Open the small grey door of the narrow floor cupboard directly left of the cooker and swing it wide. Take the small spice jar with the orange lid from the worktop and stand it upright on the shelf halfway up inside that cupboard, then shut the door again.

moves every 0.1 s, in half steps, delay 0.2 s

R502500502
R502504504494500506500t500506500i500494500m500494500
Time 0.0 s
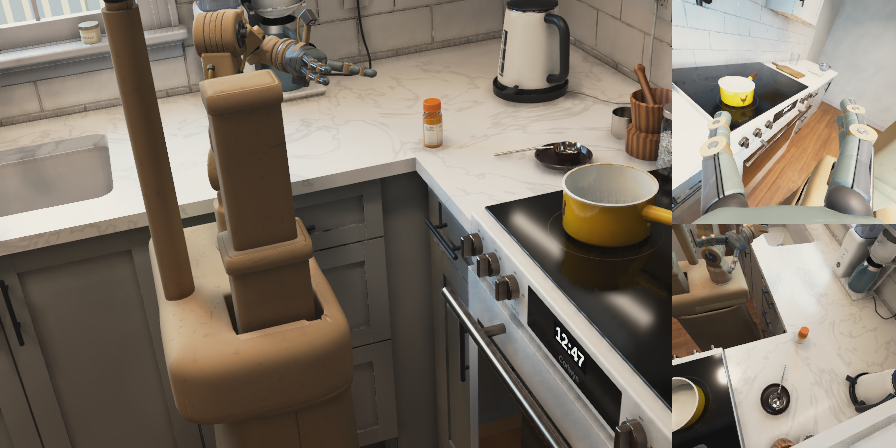C529 R493627613575507434439471427106t500437622i510562623m490562623e443602603

R504508504487498515500t500512500i500489500m500489500
R510516503475496527500i500489500m500489500
R512524505464494538500t500510499i500490499m500490499
R514530507458490548500t500507499i500490499m500490499
R518536507455488554500t500506500i500489500m500489500
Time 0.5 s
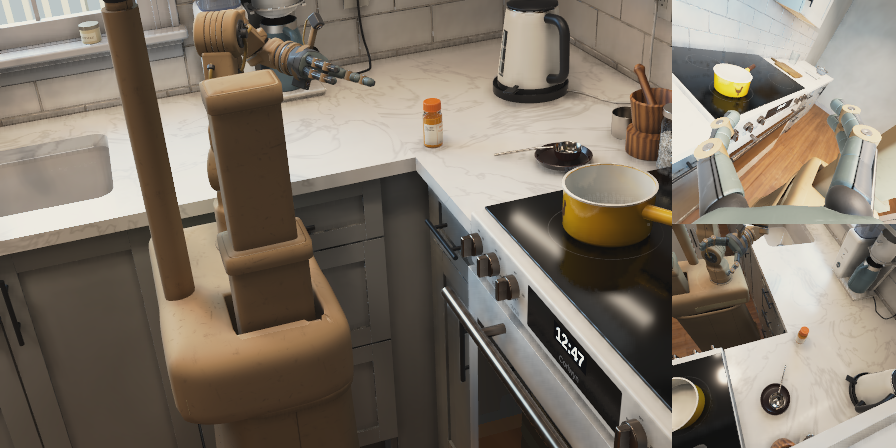C529 R495630614575509435446452431090t500447623i510552624m490552624e443602603

R520540505453486559500t500505500i500488500m500488500
R520540507453482561500t500506500i500487500m500487500
R522542507455478558500t500507500i500488500m500488500
R522544507457476558500t500508500i500488500m500488500
R522546507459474558500t500509500i500488500m500488500
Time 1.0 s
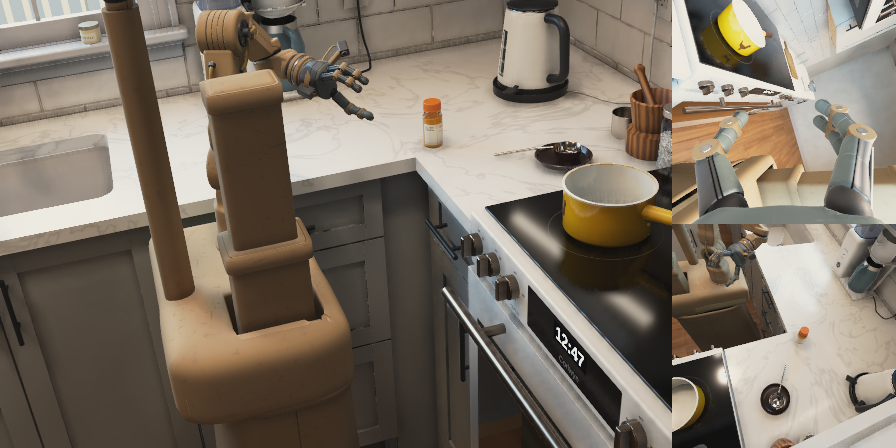C529 R500641615576522438493409460065t500456622i510535623m490536623e444602605

R524548507459470558500t500509500i500489500m500489500
R524550507461468558500t500509500i500495500m500495500
R524552509463464556500t500510500i500496500m500496500
R526552509463460554500t500512500
R526554507465458554500t500508498i500492498m500492498
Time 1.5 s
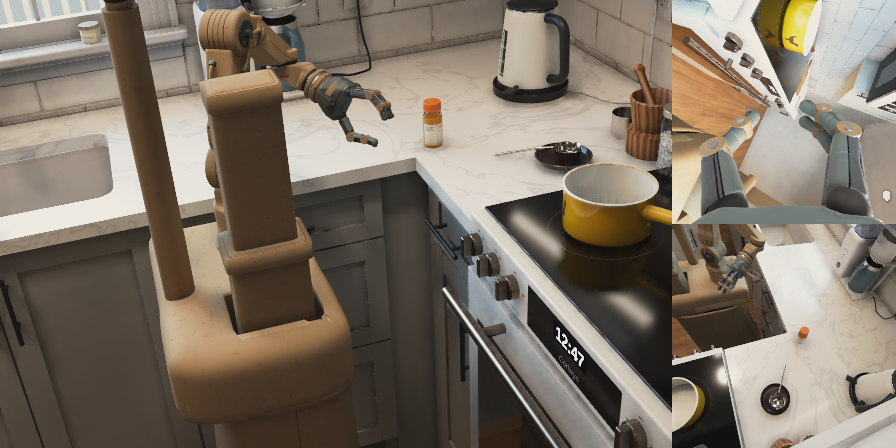C529 R506655616574541447550414504039t500468622i510522623m490522623e446603606

R526556507467454552500t500502500i500499500m500499500
R528556509469450550500t500501500i500499500m500499500
R528558509470448548500t500511497i500494498m500494498
R528560509472444548500t500502500i500502500m500502500
R528560509474440543500
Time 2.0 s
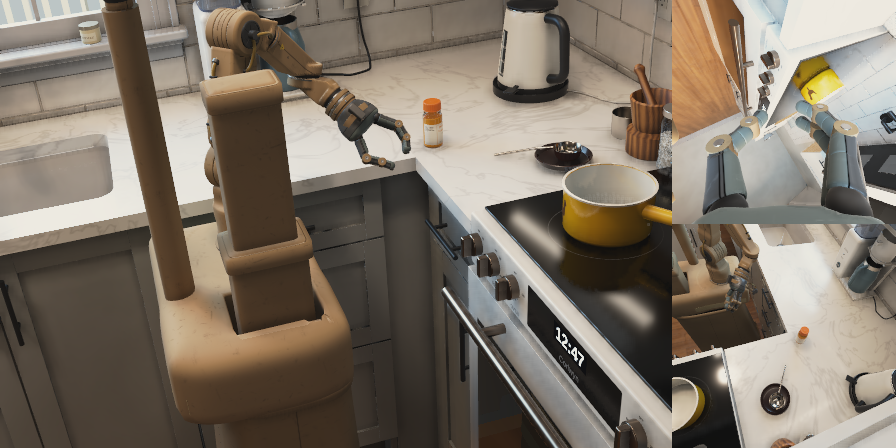C529 R514671618569561461571456555028t500477622i510519623m490519623e449603607

R528560509478438539500
R526558507482440535500t500498501
R524552507487444529500
R518542505491454522500
R512530505495468514500
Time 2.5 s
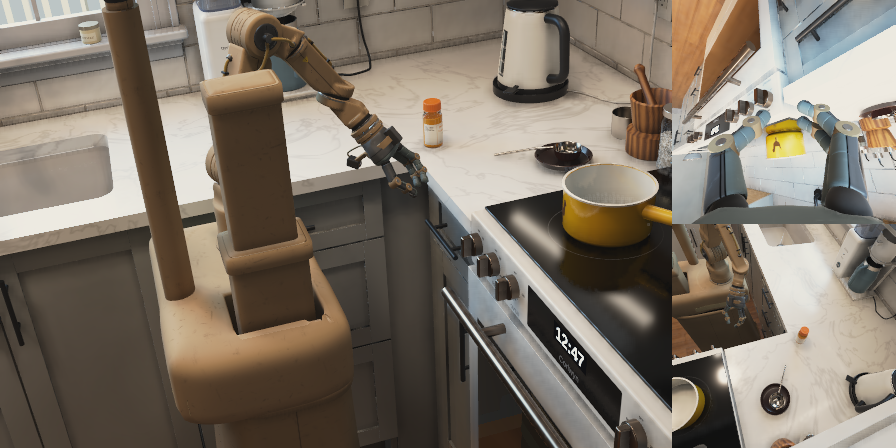C529 R521688620558579482537494593027t500479622i510520623m490520623e457605609

R506516504498482506500
R502506504500492502500
hold
R500500502
hold
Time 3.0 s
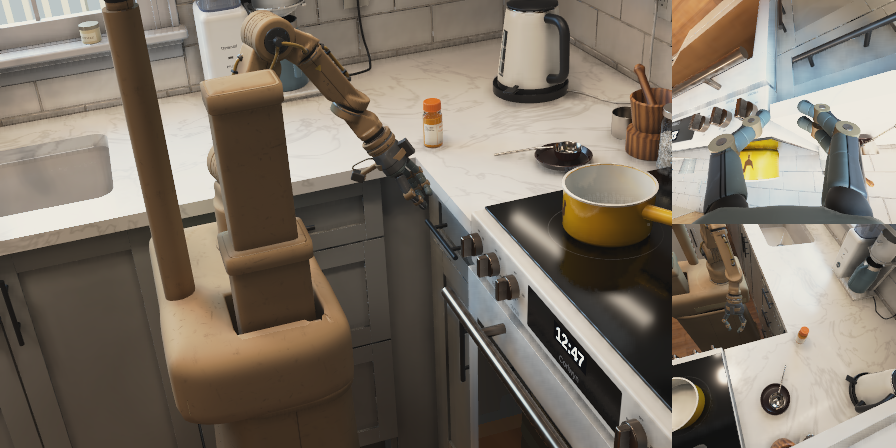C529 R524694620554584491516500599027t500479622i510520623m490520623e462606609

R500502502
R500508502e500508500
R500516502e500518500
R500524502e498526500
R500532502e500532500
R500540502e502538500
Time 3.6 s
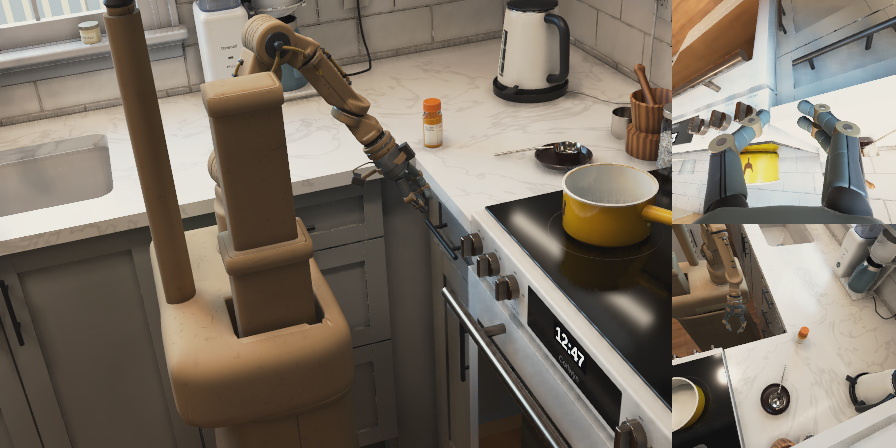C529 R524697620554584491516500599027t500479622i510520623m490520623e462608609

R500546502e504542502
R500548502e506544504
R500546502e504542502
R500540502e500540500
R500538502e498540500
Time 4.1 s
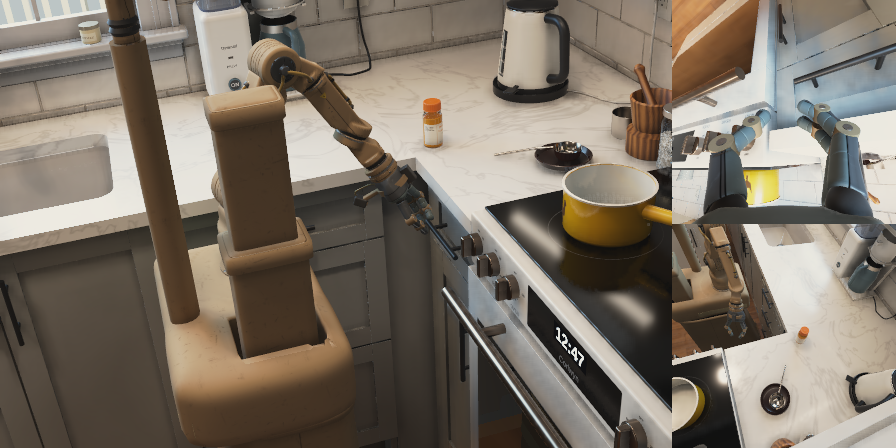C529 R524709620554584491516500599027t500479622i510520623m490520623e463619609

R500540502e500540500
R500542502e500540500
R500542502e500540500
R500538502e498540500
R498540502e500540500
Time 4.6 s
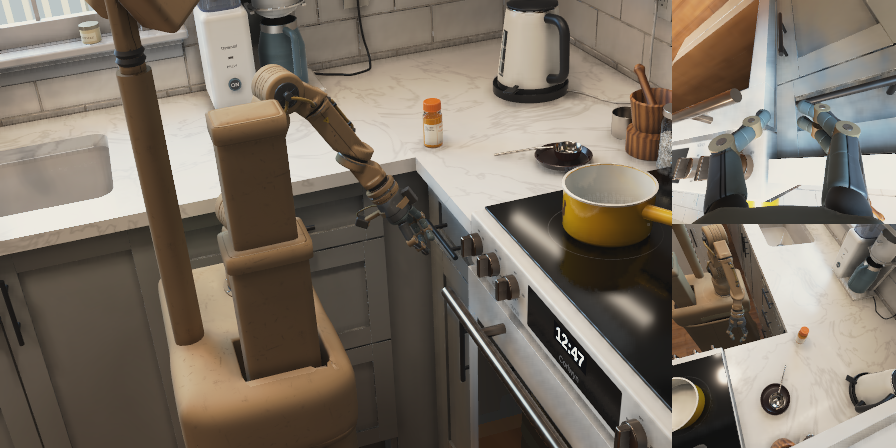C529 R524719620554584491516500599027t500479622i510520623m490520623e463630609

R498540502e500540500
R500538502e500540500
R502540502e502540500
R500540502e502540500
R500538502e500538500
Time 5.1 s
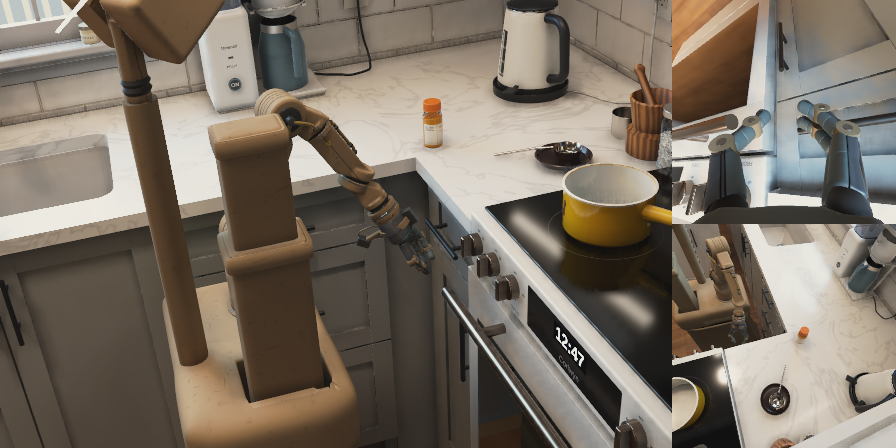C529 R524731620554584491516500599027t500479622i510520623m490520623e463641609

R500536502e500538500
R500536502e498538500
R500540502e500540500
R500542502e502542500
R500542502e500540500
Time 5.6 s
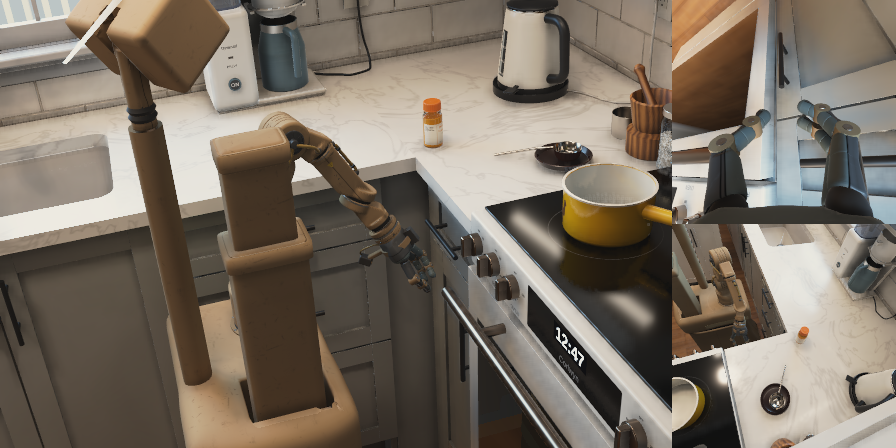C529 R524742620554584491516500599027t500479622i510520623m490520623e463652609

R500540502e500540500
R500538500e498540500
R500540500e500540500
R500540502e500540500
R500540502e500540500
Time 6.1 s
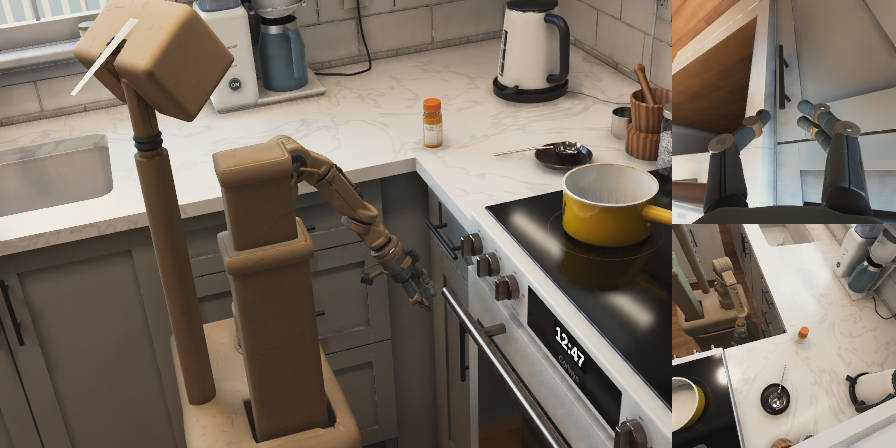C529 R524753620554584491516500599027t500479622i510520623m490520623e463664609

R500540502e500540500
R498540502e500540500
R498536502e498538500
R500530502e494536496
R502522502e492532496
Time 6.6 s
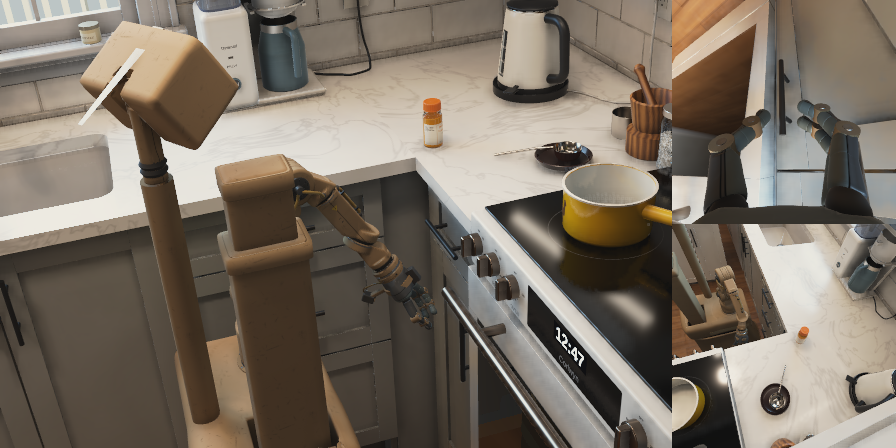C529 R524765620554584491516500599027t500479622i510520623m490520623e463675609

R500514500e496520498
R500508500
R500502502
hold
hold
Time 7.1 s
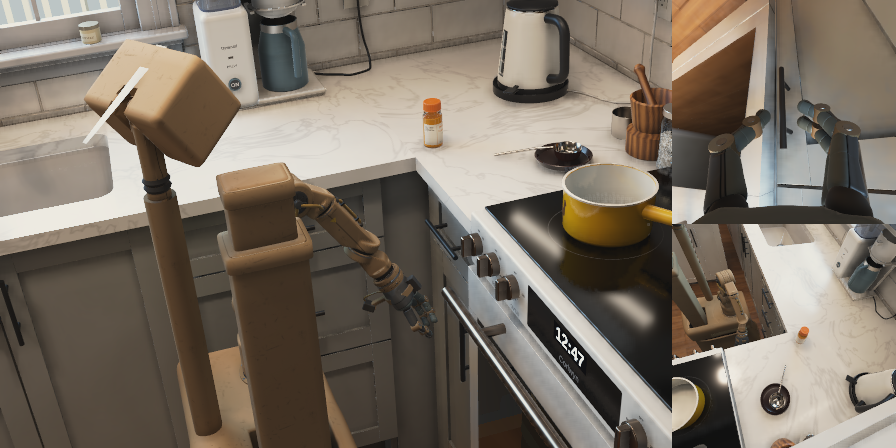C529 R524769620554584491516500599027t500479622i510520623m490520623e462681609

R514510497
R532520492
R546528490500502500500
R553532485t500503500i500498500m500498500
R551526487498502500500t500505500i500496500m500496500
R546520492
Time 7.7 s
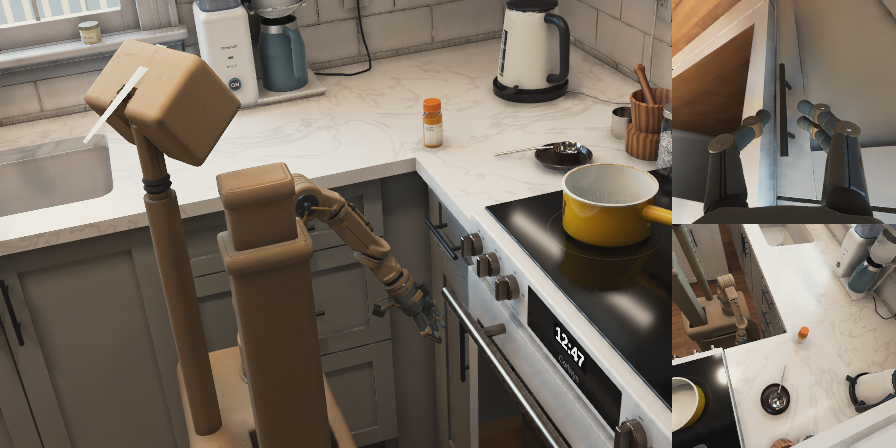C529 R530773619553584491517500599027t500479622i510520623m490520623e468684610

R540514494t500505500i500496500m500496500
R532508496t500505500i500496500m500496500
R518502499t500505500i500496500m500496500
R506500502t500505500i500496500m500496500
Rt500505500i500496500m500496500
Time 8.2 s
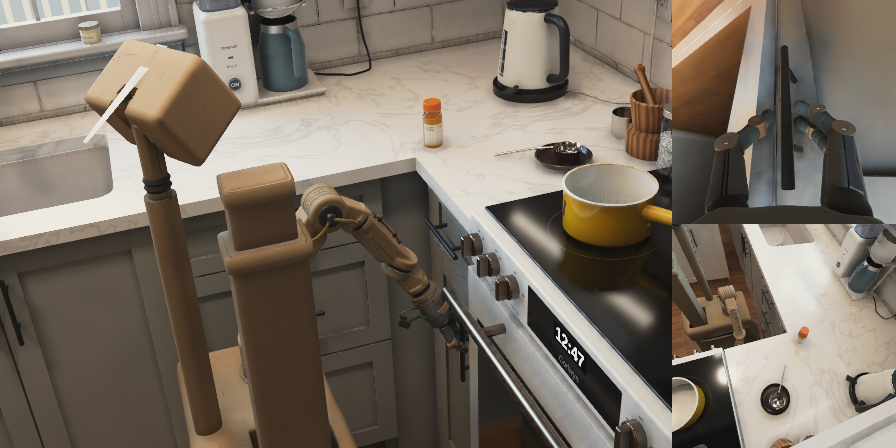C529 R541778616553584490518501598018t500484622i510516623m490516623e478691610

Rt500505500i500496500m500496500
Rt500505500i500501500m500496500
Rt500505500i500501500m500496500
Rt500504500m500496500
Rm500496500
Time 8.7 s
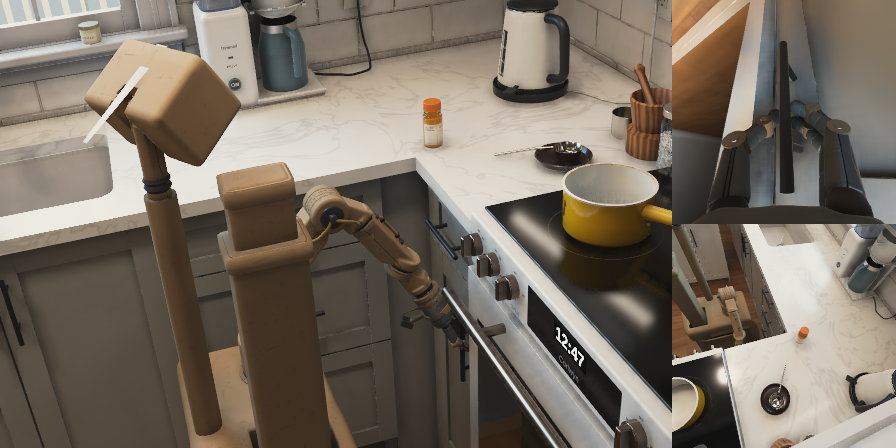C529 R542778616553584490518500598005t500492622i510512623m490510623e478691610

Rm500496500
Rt500499500m500496500
Rt500509495i500493497m500495497
R498500500t500516491i500488495m500491495
R486500497500502502500m500491495
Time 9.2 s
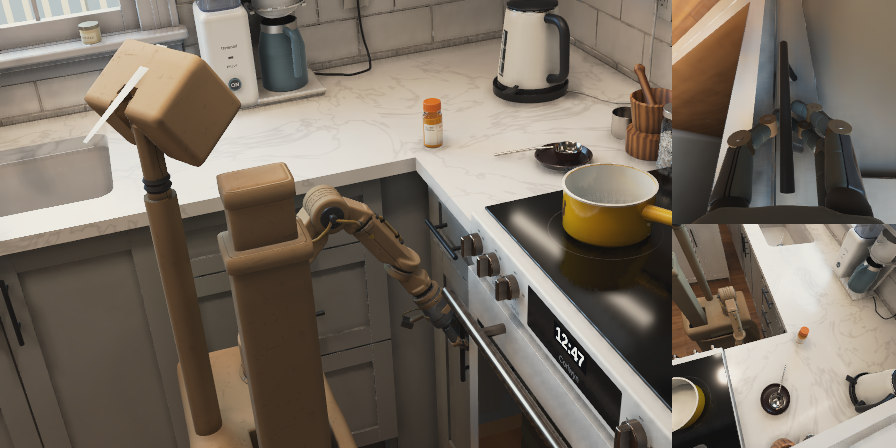C529 R542778616553584490518501598000t500495622i510513623m490505623e478691610

R470500496500506502500t500515491i500488495m500491495
R454498498500508504500t500516490i500484493m500489494
R446498501500510504500t500518488i500483493m500487493
R430500504500518504500t500517488i500486494m500486492
R414502510500524504500t500518486i500485493m500485491
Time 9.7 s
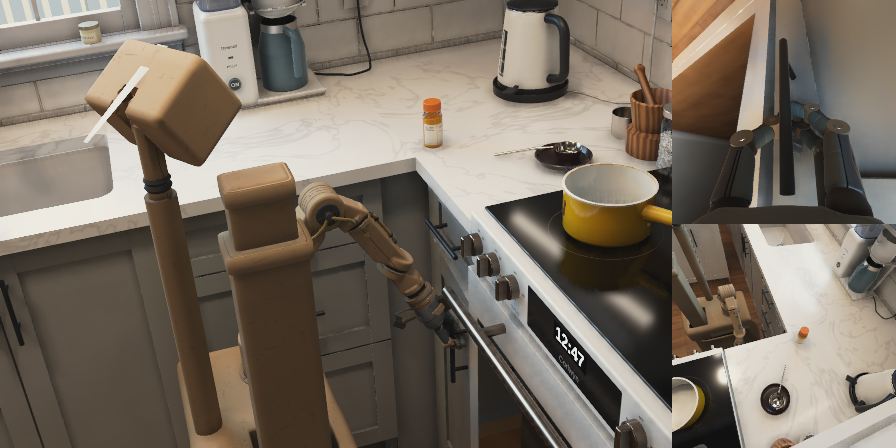C529 R537778615551585488521500598000t500502619i510508621m490503621e476689610

R405500521500524502500t500515489i500488494m500488493
R403500529500522502500t500516487i500487492m500487492
R406502539500518502500t500517486i500485492m500487493
R410502547500512504500t500518484i500484491m500487492
R417502556505506510500t500518485i500484491m500487493
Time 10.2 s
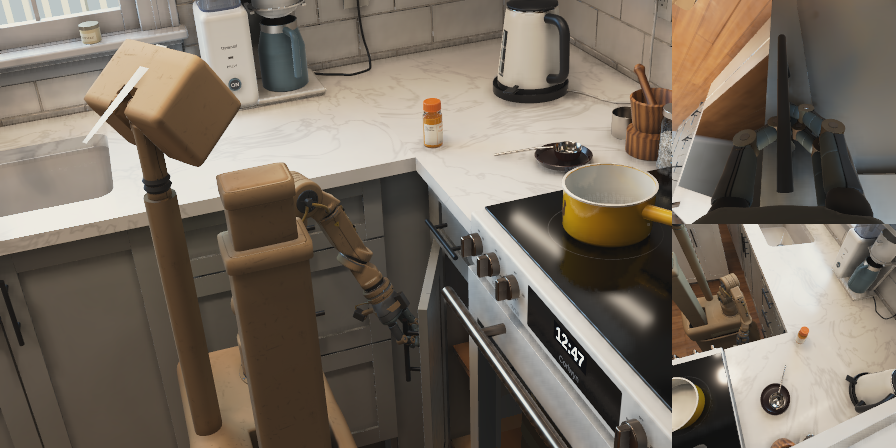C529 R513778619547586479540500592000t500506617i510504620m490497618e464683614

R425502562507500514500
R437500563509496520500i500484491m500491495
R449500561511494523500t500515488m500493497
R463500552511496521500t500507494i500489494m500502502
R472500542511500521500t500486506i500501499m500517508
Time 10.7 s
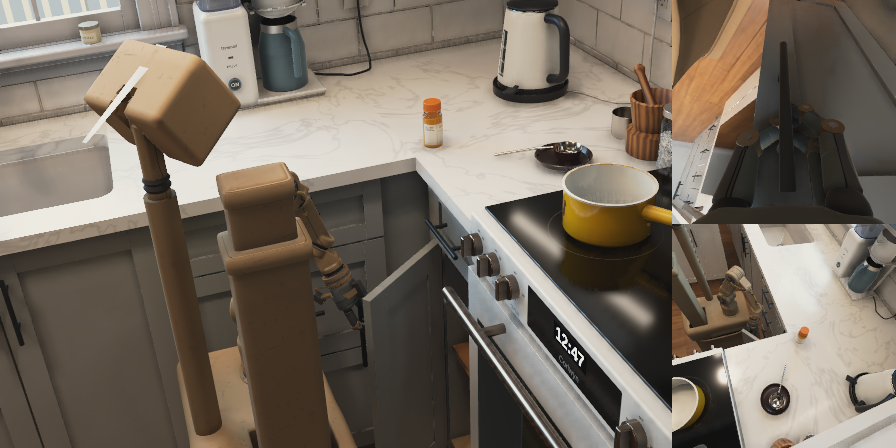C529 R491778634538591481545500589000t500511614i510504621m490489613e455682619

R482500531511502517500t500474509i500510502m500525510
R487500523509502512500t500482508i500499501m500516509
R493500512t500482507i500504502m500518508
R498500506502500504500t500483504i500507501m500518505
Rt500482503i500511500m500520504
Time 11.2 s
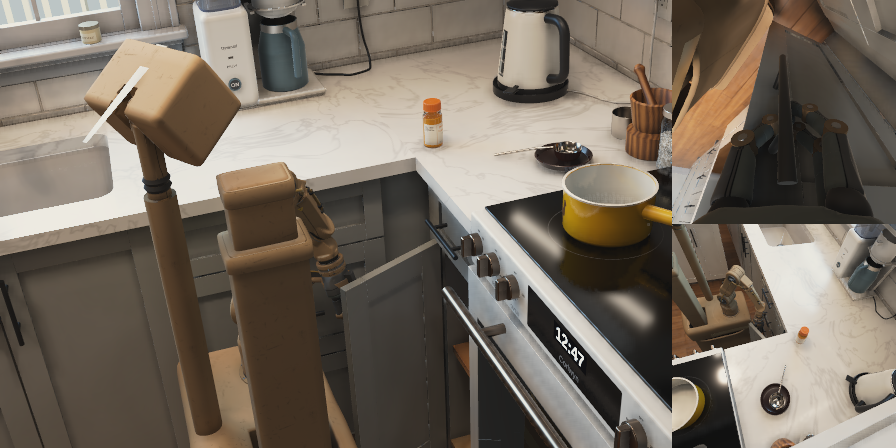C529 R484778644524597489546499589000t500500618i510510623m490499618e454682620

Rm500512501
Ri500505500
Ri500501500
Rt500499501
R500500502
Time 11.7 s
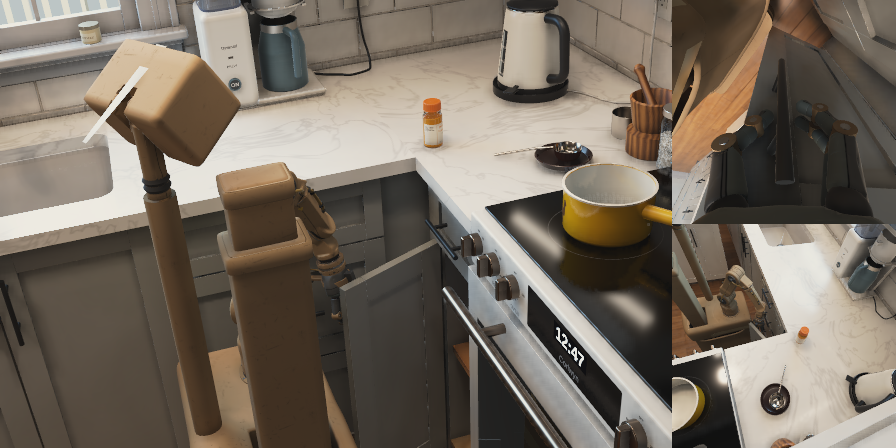C529 R484778645522597490546498589022t500482622i510519623m490517623e454682620

R490498507500504500500
R481496511502508502500
R473488515506500502500
R467482516506488502500
R473482513506476500500
R484484509506470498500
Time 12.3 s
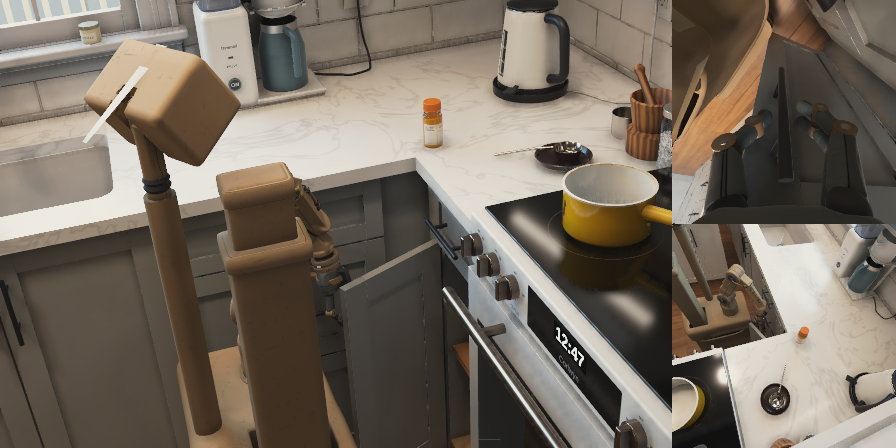C529 R481777646521597491549497587024t500481623i510519623m490519623e452682619

R490486507506468496500
R492486504504466496500
R492484506502466494500
R492484508502466494500
R493486510502466494500
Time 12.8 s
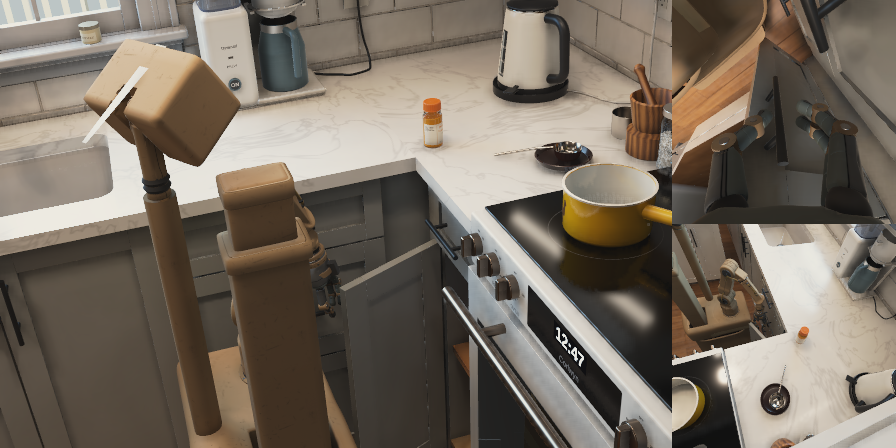C529 R475772649525597504522491597024t500481623i510519623m490519623e448679612

R495484510502466494500
R497482510502468492500
R499482510501468490500
R501484510501466490500
R505484510501468490500
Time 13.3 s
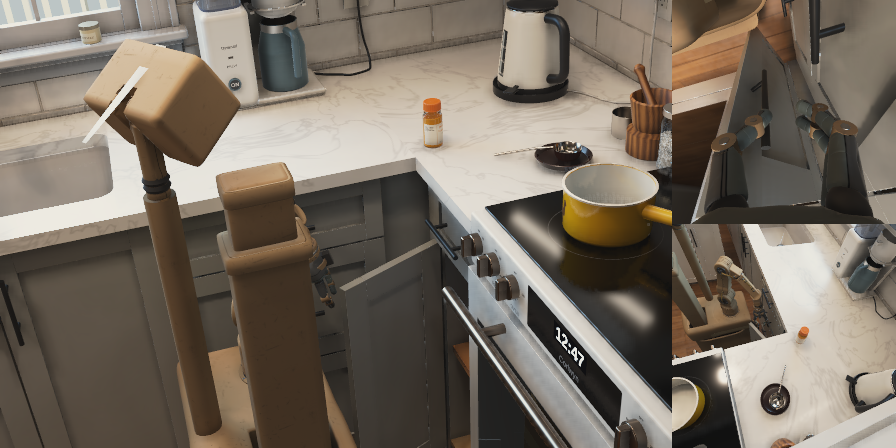C529 R473767651529595514489489599024t500481623i510519623m490519623e445677606

R507482510499468490500
R509480510499468488500
R515478509501470486500
R520476509501470486500
R528474509499470484500
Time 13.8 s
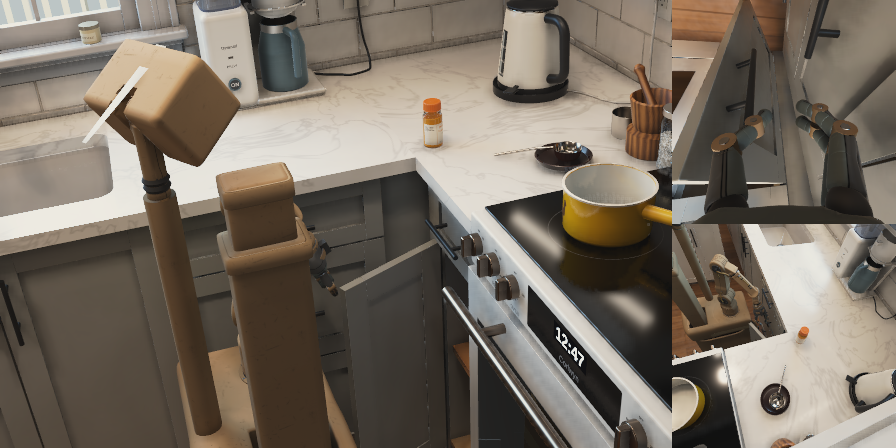C529 R474761654533591525457491590024t500481623i510519623m490519623e443677600

R537468510499472482500
R547462512501480482500
R551462513503488486500
R543470512503494490500
R530480508502496494500
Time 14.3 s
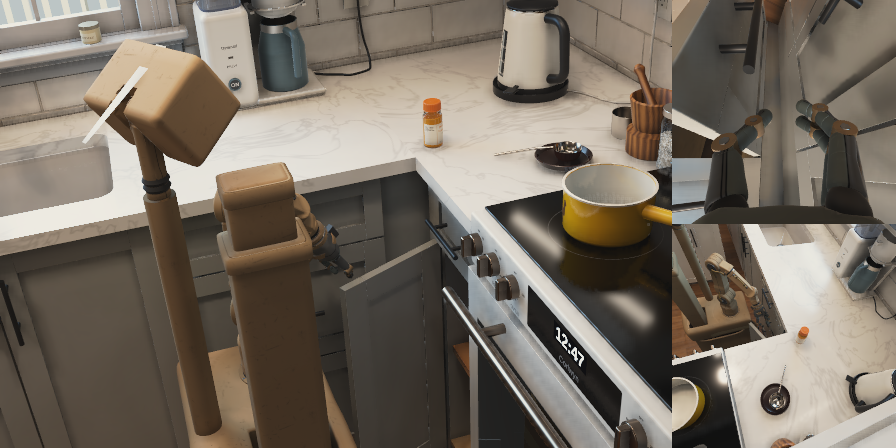C529 R483753657539586534435499576024t500481623i510519623m490519623e441677596

R516490505
hold
hold
hold
hold
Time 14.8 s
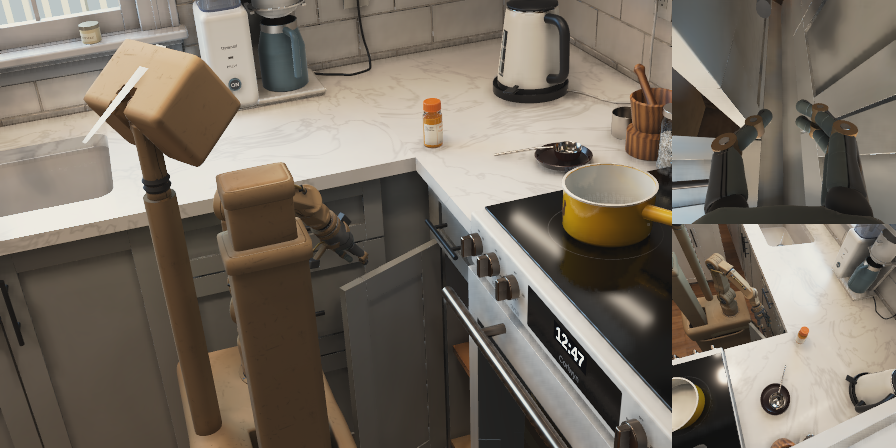C529 R490748658541583537432501573024t500481623i510519623m490519623e442677597

hold
R502502504
hold
hold
hold
R500498502
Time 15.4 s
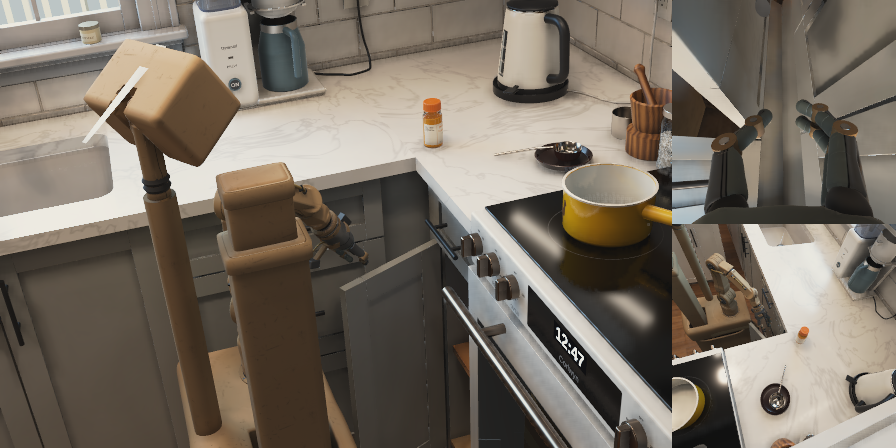C529 R490748659541583537432501573024t500481623i510519623m490519623e442677597

R500492502e500492500
R502482502e500480500
R502472502e500470502
R500464502e500462500
R500456502e500458498
R502448502e498458496
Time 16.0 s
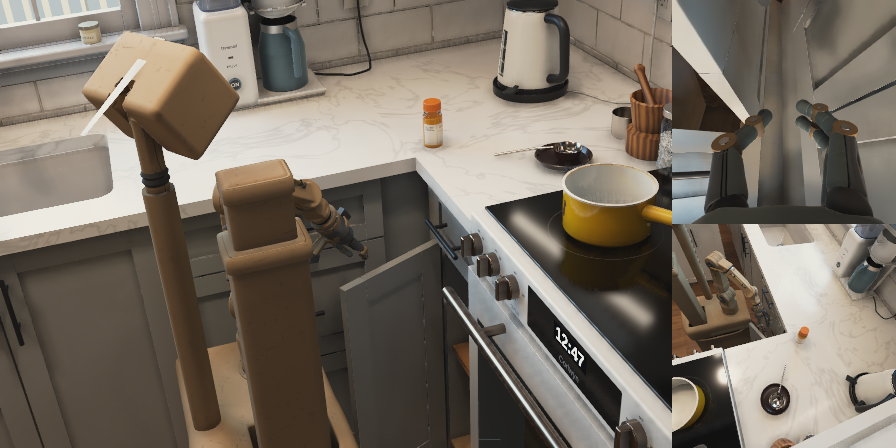C529 R490744659541583537432501573024t500481623i510519623m490519623e442673597

R502450502e498460496
R500458500e500460498
R500462502e500460500
R500464502e502460502
R502462502e500460502
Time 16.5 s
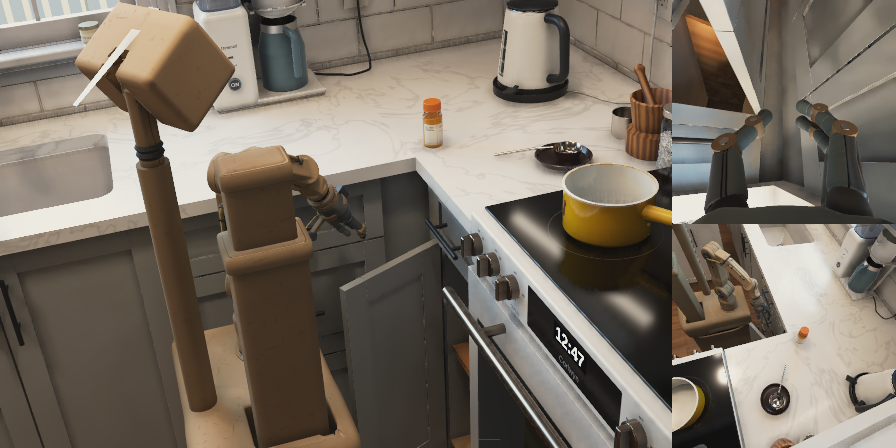C529 R490731658541583537432501573024t500481623i510519623m490519623e441662596

R502460502e500460500
R500462502e500460500
R500460502e500460500
R500462502e500460502
R502462502e500460502
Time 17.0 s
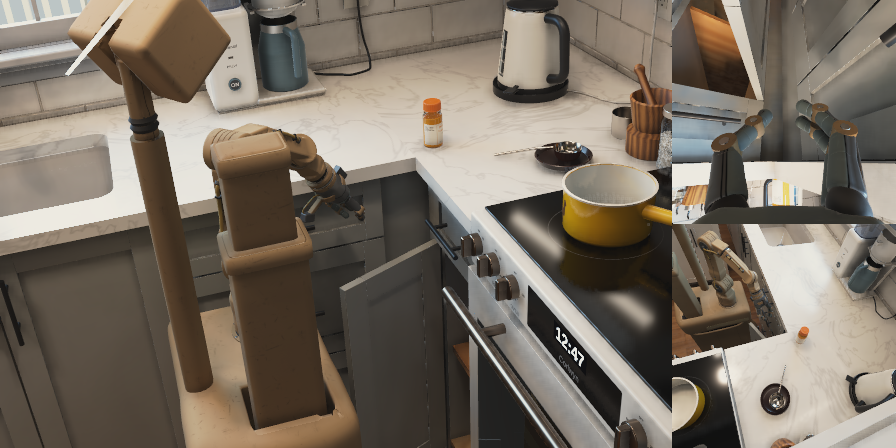C529 R490721659541583537432501573024t500481623i510519623m490519623e441650596

R502460502e500460500
R500460502e500460500
R500462502e500460500
R502462502e500460502
R502462502e500460502
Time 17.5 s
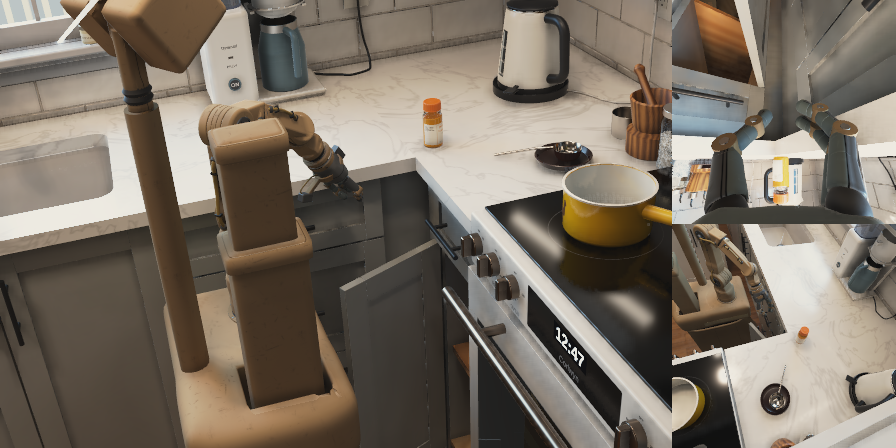C529 R490708659541583537432501573024t500481623i510519623m490519623e441639596

R500460502e500460500
R500462502e500460500
R500462502e500460500
R502466502e502460502
R502474502e504460506
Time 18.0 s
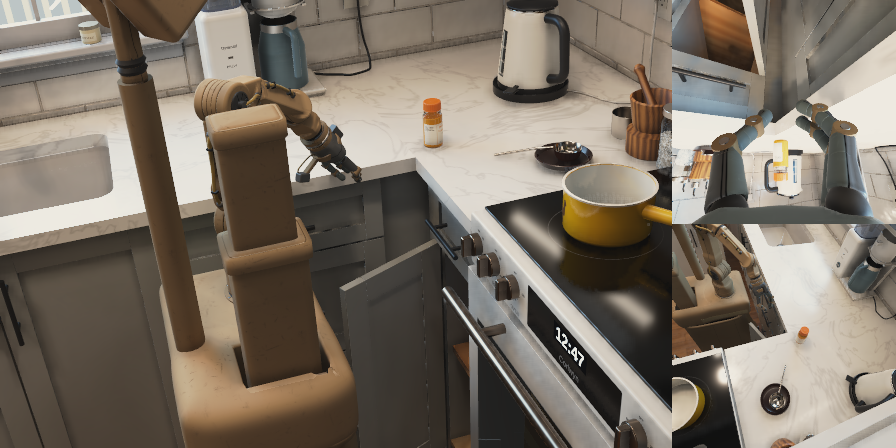C529 R490697658541583537432501573024t500481623i510519623m490519623e441628596

R500482502e502472504
hold
hold
hold
hold
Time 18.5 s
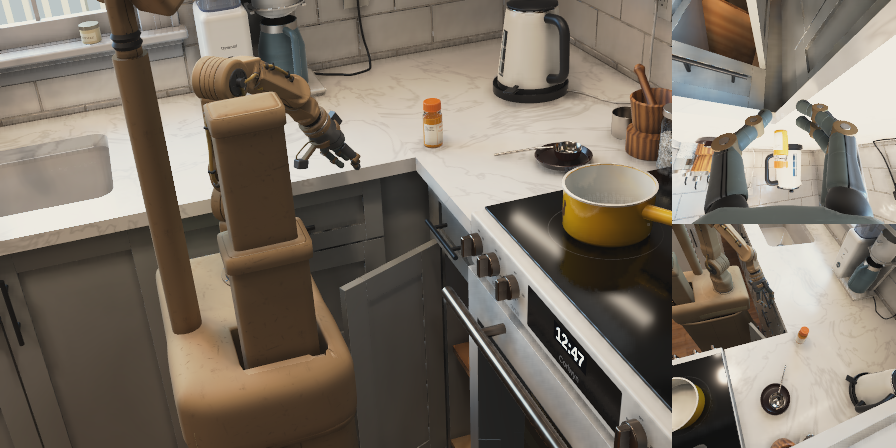C529 R490691658541583537432501573024t500481623i510519623m490519623e442619597

R513492509500504500500t500498500i500501500m500501500
R525486519500506500500t500493500i500507500m500507500
R538480530498506500500t500487500i500512500m500513500
R550472537498506502500t500483500i500517500m500517500
R560468545500504502500t500482500i500518500m500518500
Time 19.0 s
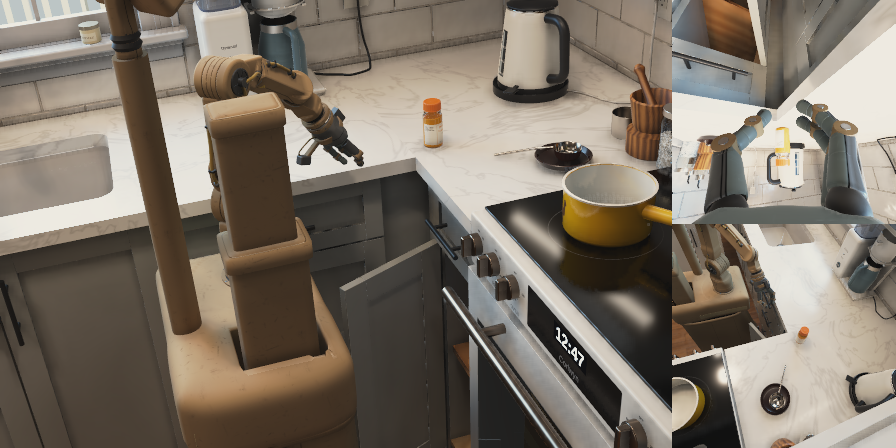C529 R492689660542583536434501575027t500479623i510520623m490520623e443620599

R567464551
R571464552500498500500t500493499
R571464550502496500500
R567466547502494498500
R558470541502492496500
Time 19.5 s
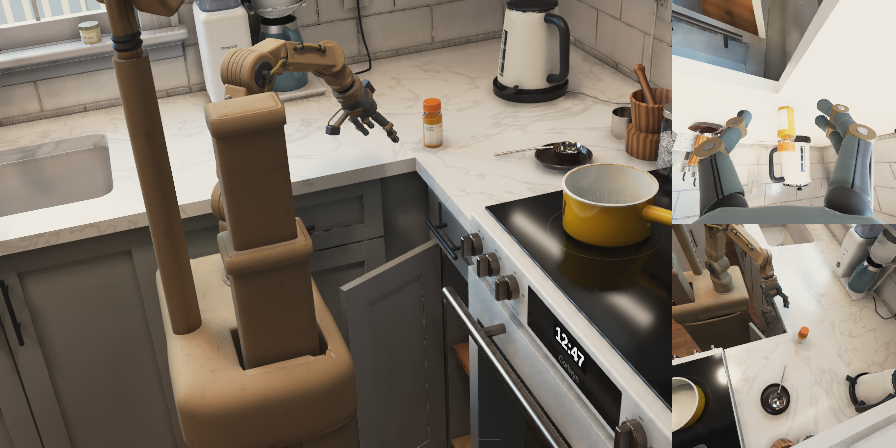C529 R509680672541585534435501576067t500458623i510540624m490540624e453622612

R546476534504492496500
R535482526504492496500
R527486521
R521490515502496498500
R510494507
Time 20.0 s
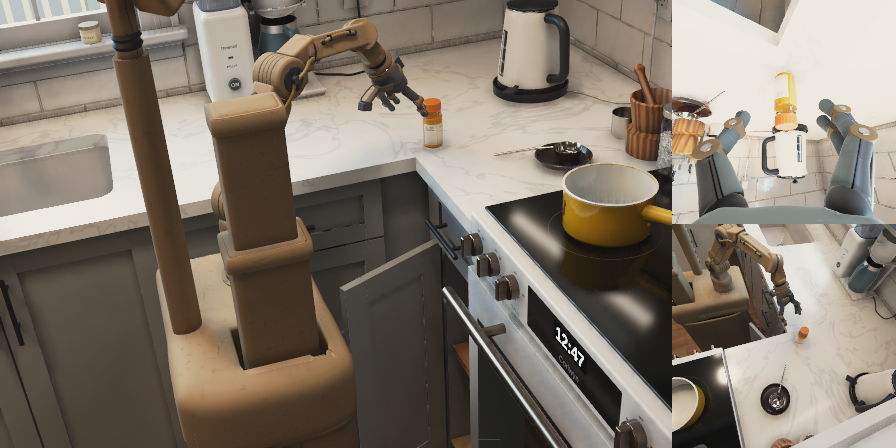C529 R523673682540583538430500572069t500458622i510541623m490541623e464629622

hold
hold
hold
R509508512
R519520521
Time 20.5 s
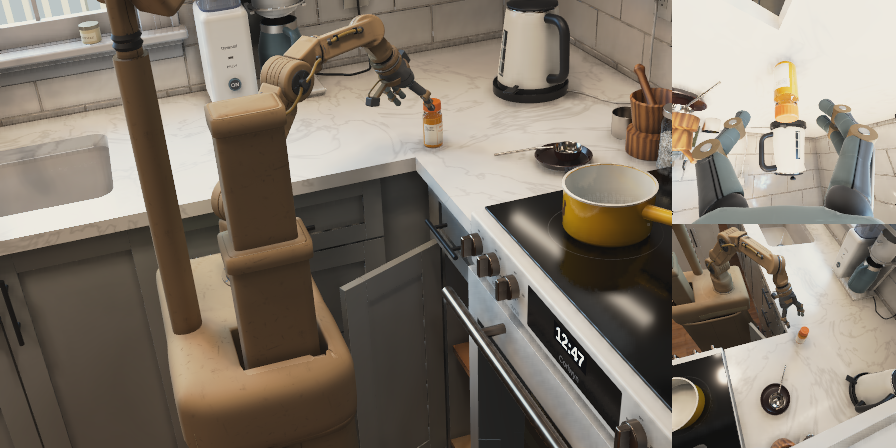C529 R526671684540583540429500570069t500458622i510541623m490541623e467631623

R528532529
R534542534t500504500i500498500m500498500
R534548534t500506500i500496500m500496500
R530546530
R521536523t500503500i500496500m500496500
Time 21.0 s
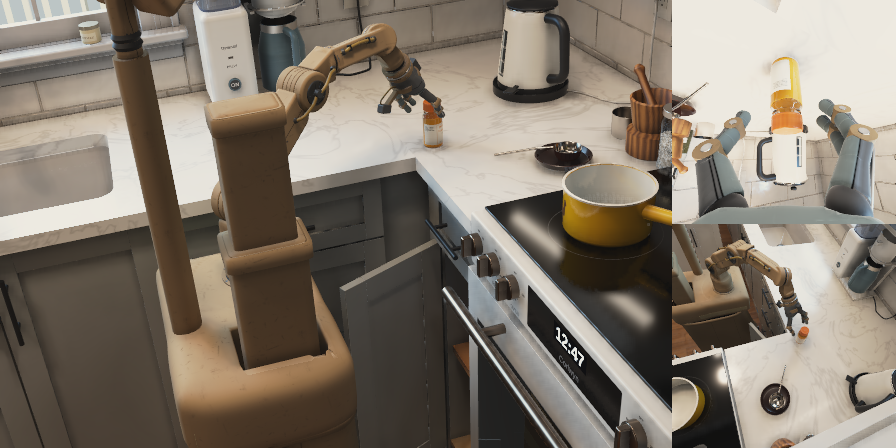C529 R533680690540583540429500570067t500459622i510541623m490541623e472639629

R513526515t500503500i500497500m500497500
R507514510t500498500i500498500m500498500
Rt500502500i500496500m500496500
Rt500499500i500499500m500499500
Rt500503500i500498500m500498500
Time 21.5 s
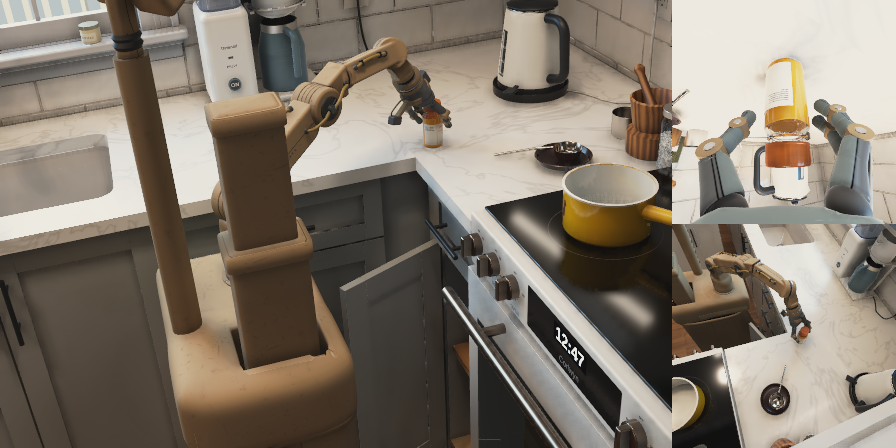C529 R537687695540583540429500570059t500463622i510536623m490536623e477649635

Rt500508500i500493500m500493500
Rt500512500i500488500m500488500
Rt500512500i500488500m500488500
Rt500502500i500498500m500498500
Rt500505499i500496499m500497499
Rt500513496i500490497m500492497
